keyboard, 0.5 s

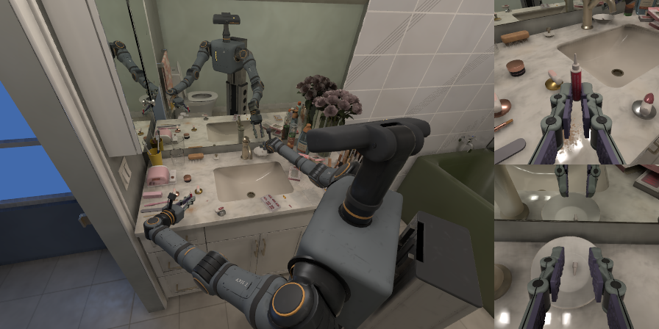R 139 793 1198, -17 57 80, 98 0 21, 28. L -232 766 701, 37 26 89, 92 0 -39, 9. Camera 865, 2 62 78, 100 -4 0

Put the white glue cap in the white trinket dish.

R> a1 r7 s1 e1 j1 L> x8
